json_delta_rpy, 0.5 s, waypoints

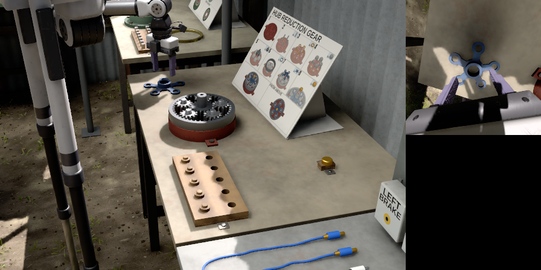R 541 141 67, 1 0 -100, 36 -93 0, 71. Base. Camera -103 -1331 726, 41 76 -50, 88 -48 -1

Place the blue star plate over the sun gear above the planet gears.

{"arm": {"position": {"x": -1.9, "y": -0.6, "z": -46.7}, "rotation": {"roll": 0.0, "pitch": 0.6, "yaw": 6.1}}, "base": {"forward": 0.0, "left": 0.1, "turn_left": 0.0}}
